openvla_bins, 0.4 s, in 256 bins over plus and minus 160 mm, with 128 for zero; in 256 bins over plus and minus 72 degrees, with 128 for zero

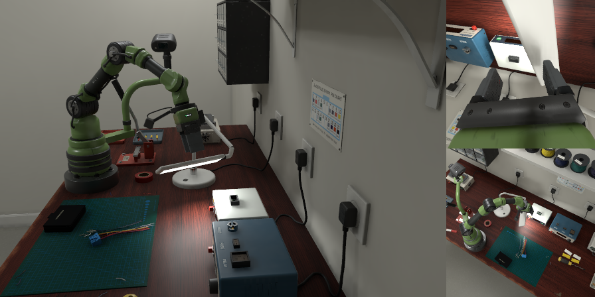R -81 -4 1073, 25 96 8, -25 -2 97, 74. Camera 543, -2 -95 -32

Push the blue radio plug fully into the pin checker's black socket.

179 172 105 143 139 91 157
